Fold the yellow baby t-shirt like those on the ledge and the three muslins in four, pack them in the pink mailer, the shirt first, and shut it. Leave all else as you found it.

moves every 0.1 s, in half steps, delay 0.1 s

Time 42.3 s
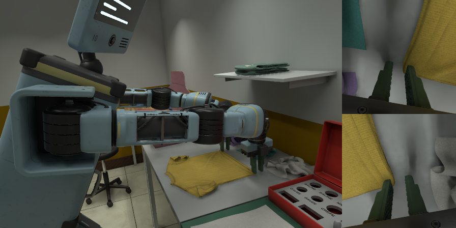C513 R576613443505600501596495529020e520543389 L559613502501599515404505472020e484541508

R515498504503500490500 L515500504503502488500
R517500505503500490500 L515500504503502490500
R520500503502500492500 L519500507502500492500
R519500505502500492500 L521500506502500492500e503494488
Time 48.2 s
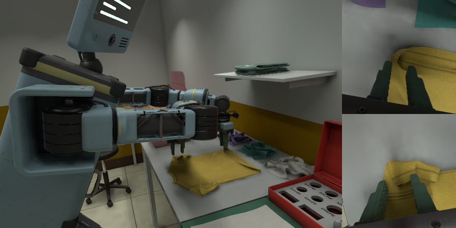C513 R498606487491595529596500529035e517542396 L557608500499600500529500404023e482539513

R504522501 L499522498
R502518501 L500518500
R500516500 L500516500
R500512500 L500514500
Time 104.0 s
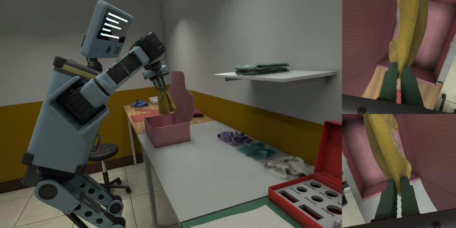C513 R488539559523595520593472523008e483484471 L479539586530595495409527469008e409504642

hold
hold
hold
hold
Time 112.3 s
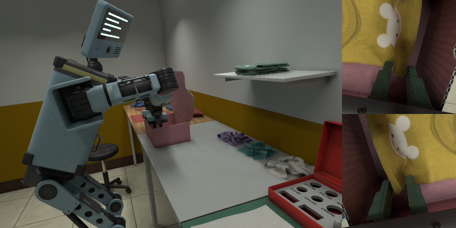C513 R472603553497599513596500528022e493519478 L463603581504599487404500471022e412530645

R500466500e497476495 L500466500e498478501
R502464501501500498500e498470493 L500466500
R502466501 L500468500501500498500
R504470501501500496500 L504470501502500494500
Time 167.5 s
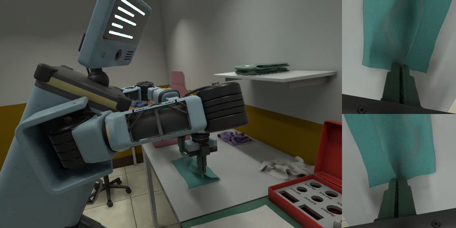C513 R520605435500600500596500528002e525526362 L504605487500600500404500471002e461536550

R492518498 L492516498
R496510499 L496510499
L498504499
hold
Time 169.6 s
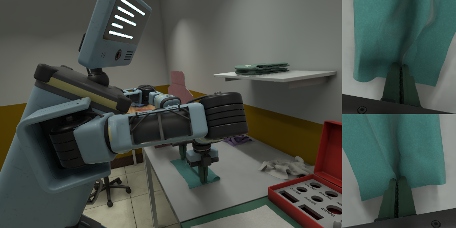C513 R521615435500600500596500529002e526531363 L506615488500600500404500471002e462540549

hold
R496500499498500499510 L496500499500500500510
R492500498498500499515 L490500497500500500515
R490500497 L490502497
R492500498500500500505 L492502498500500500505
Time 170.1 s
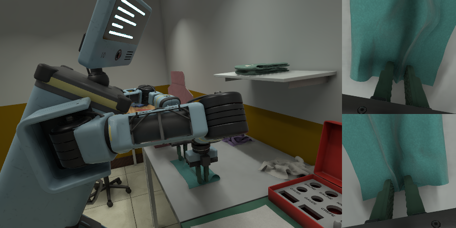C513 R520615435500600500596500529017e526531364 L504615488500600500404500471017e462540549

R495502496 L494500498
R494502498500500500505 L494500498500500500505
R494500498
R494500498 L496500499
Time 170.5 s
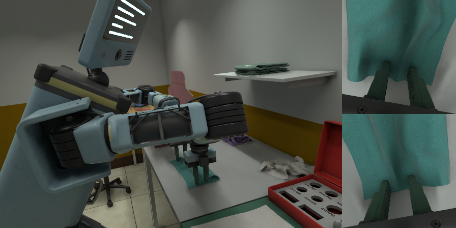C513 R519615434500600500596500529027e526531363 L503615487500600500404500471027e462541549

hold
hold
hold
R498502499500500500506 L496502499500500500506
R494502498 L494500498
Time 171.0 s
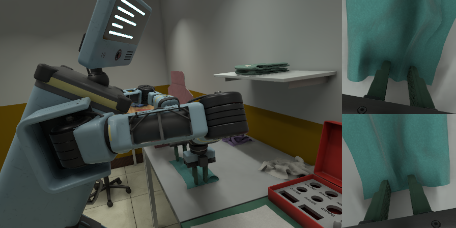C513 R519615434500600500596500529027e526531363 L503615487500600500404500471028e461541550

R490500497501500498500 L490500497501500498500
R488500497502500494500 L488500497502500494500
R488500497502500494500 L488500497502500494500
R487500496501500496500 L488500497502500494500
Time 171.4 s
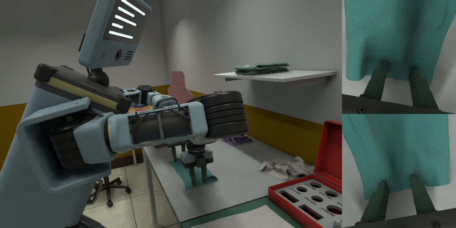C513 R516615434503600501596497529033e526530363 L500615486502600501404503471033e461541550

R487500496 L487500496
R487500496 L487500496
R488500497 L488500497
R492500498 L490500497
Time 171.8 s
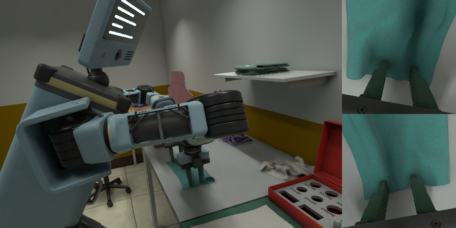C513 R514615433504600501596496529033e526530362 L498615486504600501404504471033e460541551

R496500499
hold
hold
R500488500499500504500 L501490498499500504500
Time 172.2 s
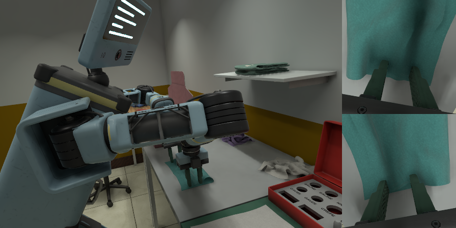C513 R513615433504600501596496529033e526530362 L497615485504600501404504471033e460541551

R501476502498500508521 L501480498498500506523
R512468508e498480499 L510474501
R523470513499500502533e498482508 L520474503499500502540
R534478520e499488510 L528480504499500502528
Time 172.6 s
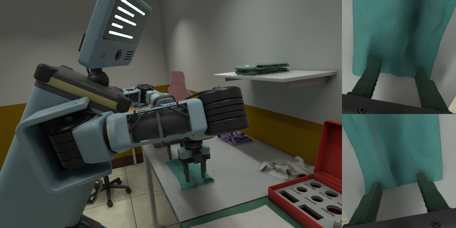C513 R514610434500600500596500529061e526528362 L498611485502600501404502471059e460539551

R540490521 L532490505
R531504515 L524500505
R517514507 L513506504
R502518501 L504514501
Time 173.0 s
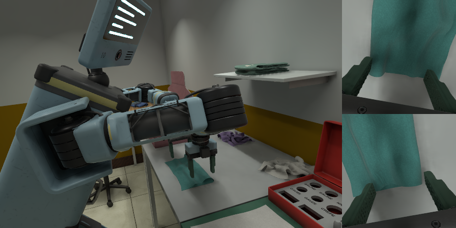C513 R521609437500600500596500529074e526527364 L504609486501600500404501471080e461538550

R490518497 L499518498e503504497
R485520496 L495520496e503504497
R483518495 L494518498e500506500
R483520495 L492520498e500510500
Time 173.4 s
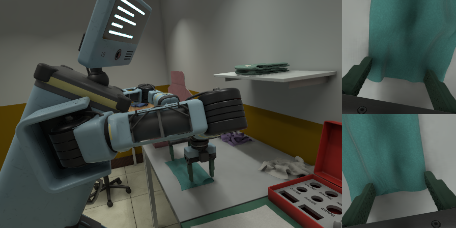C513 R519613437500600500596500529074e526529365 L503613486501600501404501471080e462539549

R487518496 L494516498
L496510499
R499504498500500500505 L500504500500500500504
R497504497 L498504499
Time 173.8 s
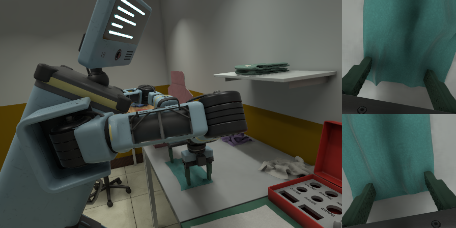C513 R517615436501600500596499529074e526531365 L502615486501600500404501471079e462540549

R494502498500500500507 L496502499500500500503
R494502498
R494504498500500500506 L496502501501500498504
R495504496
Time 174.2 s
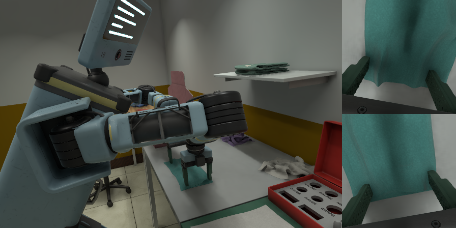C513 R516615436501600500596499529090e526531365 L502615486501600500404501471090e462541549

R495502496500500500506 L496504499500500500503
R492502498
R494504498 L496502499
hold
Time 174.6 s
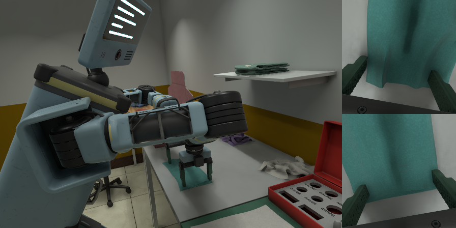C513 R515615435501600500596499529096e526530365 L501615485500600500404500471093e462541549

hold
hold
R498498499 L499498502
R498494499 L499494502
R500490500500502500500 L502490501500502500500
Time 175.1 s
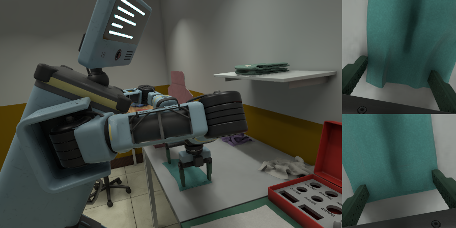C513 R514615435500600500596500529096e526530365 L501615485500600500404500471093e462541549

R502486501 L502486501500504500500
R502486501500502500500 L500486500
R500486500499504502500 L500486500500502500500
R498486499499504502500 L500486500499504502500
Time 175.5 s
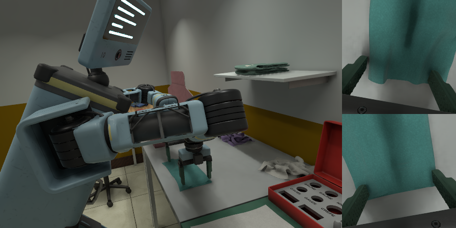C513 R515612435500600500596500528096e526529364 L501612485501600500404501473093e461539550

R500486500500506500495 L502486501499506502496
R496486501500516500500 L504486499500516500500
R489486503502526501496e499484502 L509488496500526500496
R480488505502532501500 L518488495498532499500
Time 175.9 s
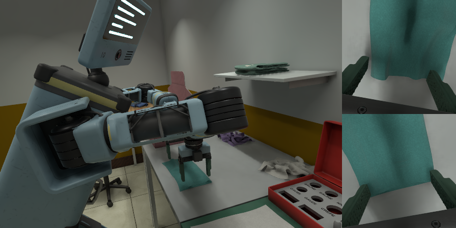C513 R514609435500600500598500521091e526528364 L501609485500600500402500479089e461538550

R474488505500534500495 L524488494498534501496e511488489
R466486509500534500500 L531486492498534501500
R461488512500536500495 L534488489498536499496
R459490513500536500500 L537490485498538499500
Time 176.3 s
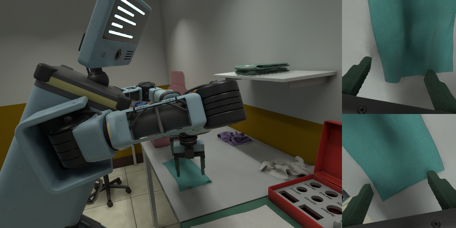C513 R509606437500600501600500496082e525524365 L507606484499600499400499504081e464536547

R460488516502538501495 L537490485500538500495
R464490517502538501500 L533492484500538500500
R469494516502538501496 L528494483498538499496
R476498518500536500500 L519496483498536499500
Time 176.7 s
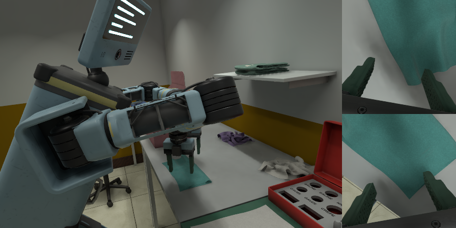C513 R500604440501600502595500469072e525523370 L514604481499600499405499532072e468536543

R486500519500534500496 L514498481498534499497
R493500519500532500500 L509500482498530499500e513496485
R495500519502530501497e496494522 L505502483499528502496
R495502519502528501500e496494522 L505502483499528502500
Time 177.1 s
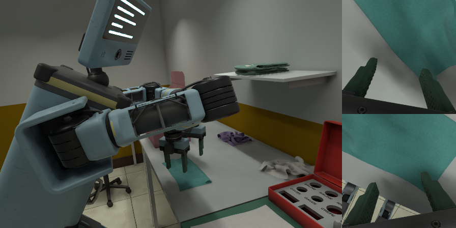C513 R497604444502600502584500445064e525523376 L518604477498600498416500555065e472536539

R495502517500528500497e496498522 L505502483498528499497
R495506517500526500500e498508520 L505504483498526499500
R495504517501526498496e499506518 L502504484499526502497
R495504517501526498500e496498522 L505504483500526500500
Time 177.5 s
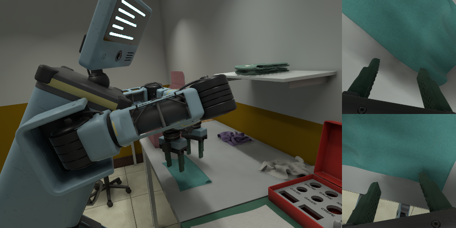C513 R495605448502600502571500429058e524523380 L518605473497600497429500571058e474537536

R496510515500526500500e496502522 L500512484499526502497
R498508516501524498500e497504520 L502508486499524502500
R498506516502522499495 L502504486498522499500
R496508513502522501500 L500508485498522499500
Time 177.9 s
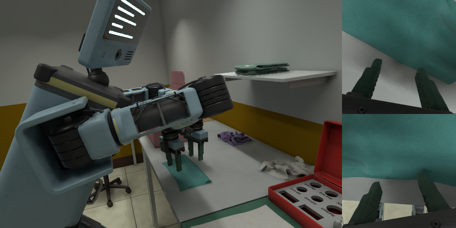C513 R495606451504600502556499417054e523523385 L519606470495600498444499583052e476537532

R496508513500520500500 L502508486500522500495
R498508514500518500500 L501510488499520502500
R499510512500518500496 L499510487499518502500
R497510510501516498500 L499508489500514500500
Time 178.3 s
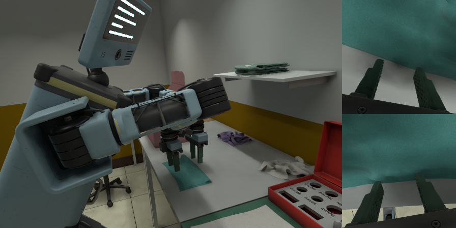C513 R494608454505600502542500409049e523525388 L519608467495600498458499591047e478539530

R498508508501516498500 L499508489498514499497
R500508508500514500500 L498508491498514499500
R500508508500510500500 L500508494500510500500
L501504496500506500500
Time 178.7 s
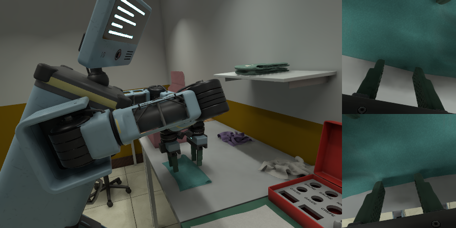C513 R494610456505600502531500405045e522526390 L519610465494600498469500595044e479540528

R500500500500502500500
hold
hold
R500510500 L500510500
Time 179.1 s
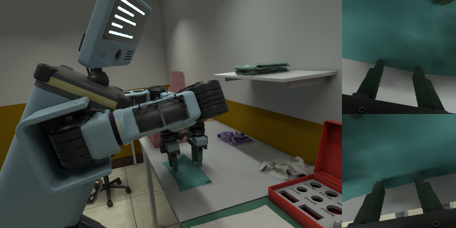C513 R494610457505600501529500404045e522527391 L519610464494600498471500596044e479541528

R501520498 L501520498
R501524498 L501524498
R502520499 L501520498
R502514499 L501514498
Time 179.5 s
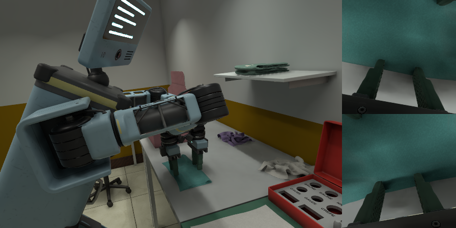C513 R494614456505600501529500404045e522529391 L519614464494600498471500596044e479543527

R500510500 L501510498
R500506500500500500497
hold
hold
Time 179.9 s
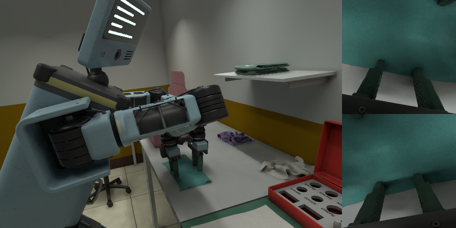C513 R494615456506600501529500404043e522530392 L519615464495600498471500596044e479544527

R500506500500500500496 L500504500499500502494
hold
hold
hold
R500504500502500501496 L500504500500500500497
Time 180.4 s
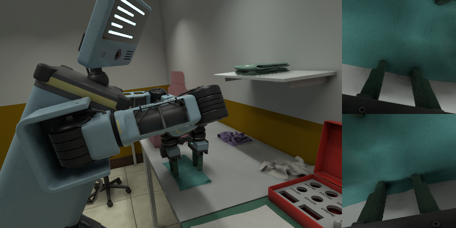C513 R494615456506600501529499404039e522530392 L519615464494600498471500596038e479544527

hold
hold
R500506500500500500495 L499504502500500500495
hold
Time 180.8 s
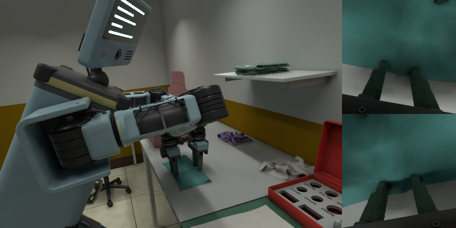C513 R494615456506600502529500404035e522530391 L519615464494600498471500596035e479544527

hold
R500506500500500500496 L498506499500500500496
hold
L499506502
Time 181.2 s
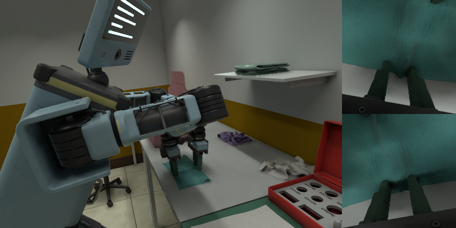C513 R494615456506600501529500404027e522530392 L519615464495600498471501596027e479544527

R501506498502500501496 L499506502501500502496
hold
hold
hold
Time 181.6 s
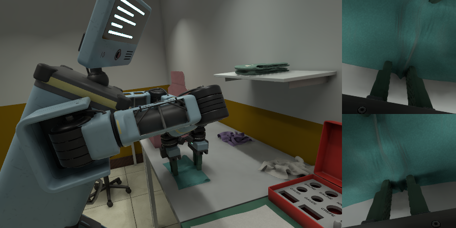C513 R494615456506600502529500404023e522530391 L519615464494600498471500596023e479544527

R500506500500500500496 L498504499500500500496
hold
hold
L499504502
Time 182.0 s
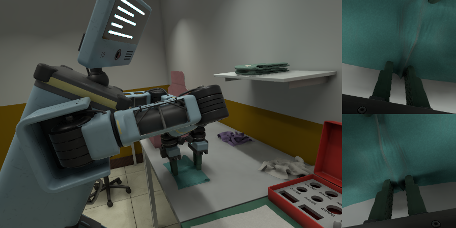C513 R494615456506600502529500404019e522530391 L519615464494600498471500596019e479544527

R500506500499500502495 L499504502499500502495
hold
L500504500500500500500
hold
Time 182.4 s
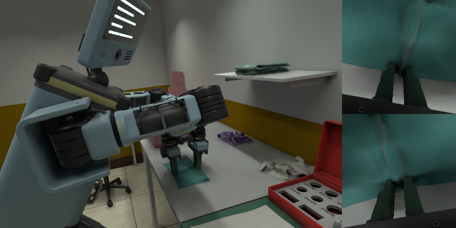C513 R494615456505600502529500404015e522530391 L519615464494600498471500596014e479544527

R498506499500500500496 L500504500500500500497
hold
hold
hold
R499506498500500500494 L500504500500500500494
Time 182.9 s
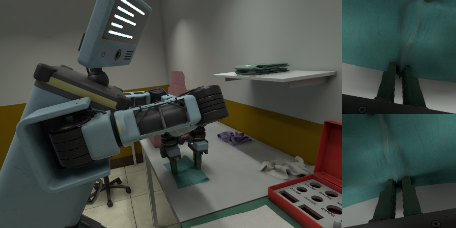C513 R494615457506600502529500404011e522530391 L519615464494600498471500596011e479544527

R499506498500500500494 L500504500500500500494
hold
hold
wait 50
R500498500e500494500 L500498500
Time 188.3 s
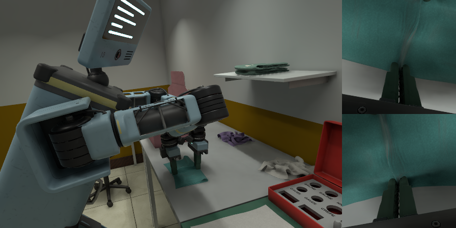C513 R494615456506600502529500404004e522530391 L519615464494600498471500596004e479544527

R501490498e498488499 L500490500e502488499
R499482498e499484498 L499482502
R500476500 L500476500
R498476499500498500500 L499476502500498500500
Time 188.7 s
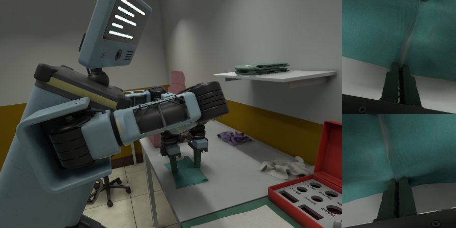C513 R494612456506600502529500404003e522528391 L519613464494600498471500596004e479542527

R498474499 L501472502
R501470498500496500500 L499470502500496500500
R501468498 L499468502500496500500
R501466498500496500500 L499466502500496500500
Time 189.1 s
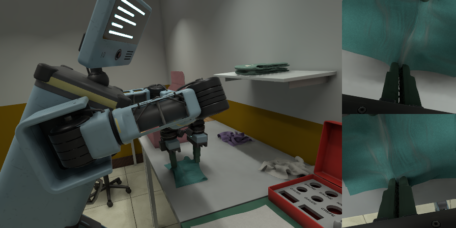C513 R494606456506600502531500405003e522525390 L519606464494600498469500595004e479539528

R501464498500494500500 L499464502500494500500
R501462496499492502500 L499462504500494500500
R501460496500492500500 L499462504500492500500
R501458496500488500500e497472489 L498460508500488500500e496474507
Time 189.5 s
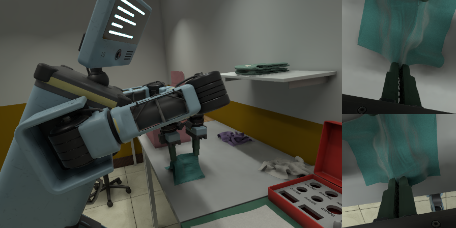C513 R494598455505600502535500406003e522521387 L519598465494600497465500594004e478535529

R503456497500482500500e495470488 L499456512500482500500e493470509
R505454497498476499500 L497452518499476502500
R509452498499470498500 L496452522498470501500
R511454499499468498500 L495454526496468499500
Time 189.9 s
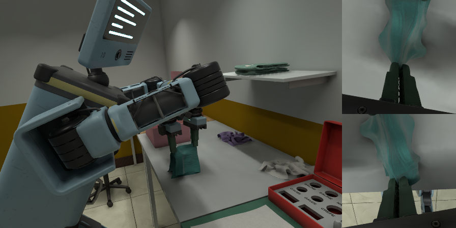C513 R495588455506600503549499413003e521515385 L518589468494600496451501587004e476530532

R512454501499466496500 L494454528496466499500
R512456503497466495500 L492456527496466499500
R513460506497466495500 L492460529496466499500
R516462511495468495500 L491462533495466496500e469474531
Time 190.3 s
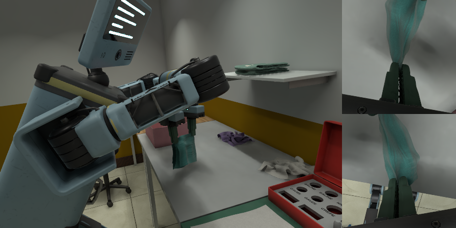C513 R498579455508600503569496428003e520511382 L517579473497600492431504572004e471526538

R517462515496468493500 L492462537493466494500e460478539
R515464521494466490500 L493464540494464492500e458484540
R516466525493466488500 L493466542492464492500
R519468528496468486500 L491466541493466490500
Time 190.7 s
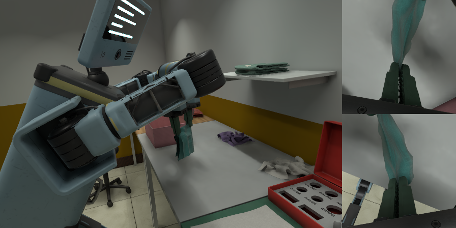C513 R501571459514599502584489447003e519508384 L515571481505599487415511551004e463521546

R519470528496468486500 L491470541493466488500
R520472526496468486500e486484521 L493472540496466486500
R522474527496470486500e485480517 L494476538495466488500
R520478524497472487500 L493478531497468489500
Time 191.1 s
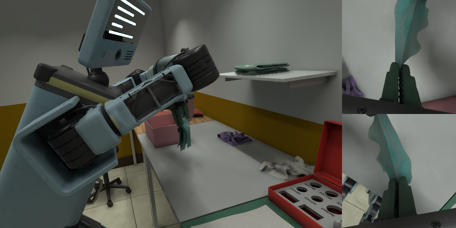C513 R506564465523597502593479470003e516505389 L513564490518597485406521527004e453520554

R521478522499472487500 L494478528497470487500
R521482520499474489500 L495482524499472487500
R521482520499476489500 L495482524499472489500e472490513
R519484520499476487500 L498484522499474489500e475484508
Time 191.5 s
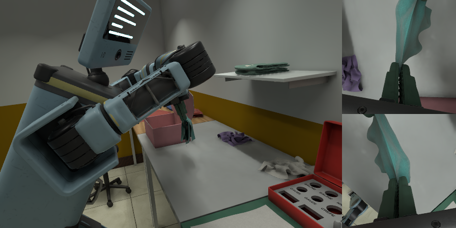C513 R510560470530595506595471489003e514503392 L512560496529595488405530505004e445519559

R519484520501476488500 L498484520501476490500e479488507
R520486518501478488500 L497486518501476490500
R520488518501480490500 L498488516501476490500
R516490517501482490500 L500490515503480490500
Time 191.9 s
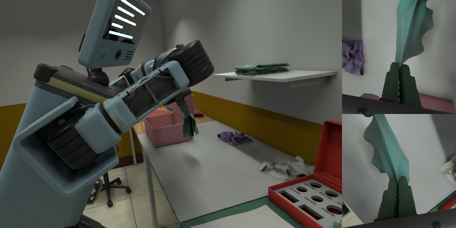C513 R514556474537592512592462505003e513502392 L512556500538592495408537487004e440517560

R515492514503482490500 L500492515503482490500
R515492513502484492500 L499492512502482492500
R515494513502486492500 L499492510502484492500
R511494511502488492500 L500494508502486494500
